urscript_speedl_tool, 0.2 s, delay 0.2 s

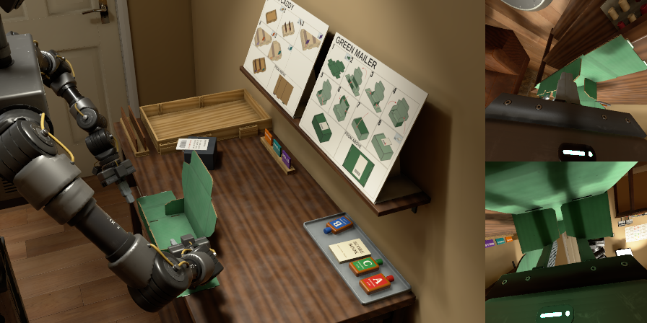R -187 1125 1282, -36 35 86, -92 1 -39, 37. L -371 1123 1484, 44 79 -42, 69 0 72, 0. Base. Camera 1969, 0 55 84, 100 0 0

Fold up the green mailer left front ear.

speedl(in_tool([0.000, 0.000, 0.000, 0.00, 0.00, 0.00]), a=5) # right
rq_move(168) # right
speedl(in_tool([-0.071, 0.129, 0.062, 0.11, -0.01, 0.14]), a=5) # left
rq_move(254) # left
set_base([0.000, 0.000, 0.00])
